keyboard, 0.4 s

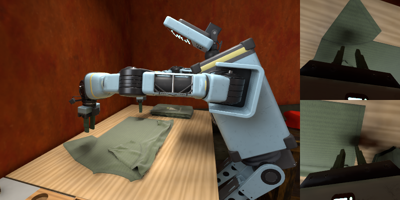R -66 351 1240, 4 100 -1, 0 1 100, 31. L -298 325 810, -6 100 2, 31 0 95, 34. Base. Camera 427, 0 21 98, 100 -1 0

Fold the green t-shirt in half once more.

R> a26 f1 w10 q15 j1 L> a31 f8 w8 i2 j5
